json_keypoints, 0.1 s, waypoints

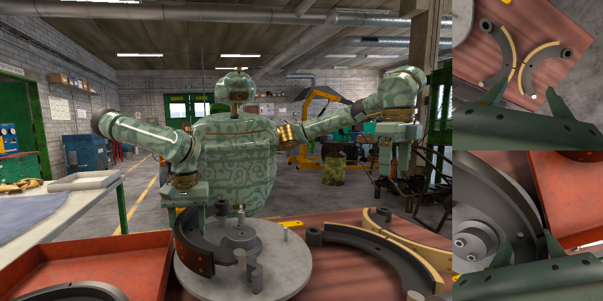R 519 -202 92, -2 1 -100, -12 -99 0, 57. L 556 338 220, -1 0 -100, -31 95 0, 78. Base. Camera 1017 -167 358, -98 14 -14, 14 99 -4
{"right": {"points": [520.8, -202.4, 211.7, 523.6, -163.2, 91.9, 514.3, -240.0, 91.5]}, "left": {"points": [556.9, 338.0, 340.4, 540.4, 384.6, 220.6, 570.8, 291.5, 220.2]}, "base": [0.0, 0.0, 0.000]}

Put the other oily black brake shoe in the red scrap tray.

{"right": {"points": [520.0, -203.5, 225.4, 522.9, -168.0, 106.0, 514.9, -234.7, 104.9]}, "left": {"points": [555.5, 338.2, 340.8, 539.0, 384.8, 221.0, 569.5, 291.7, 220.7]}, "base": [-0.4, 0.3, -0.001]}
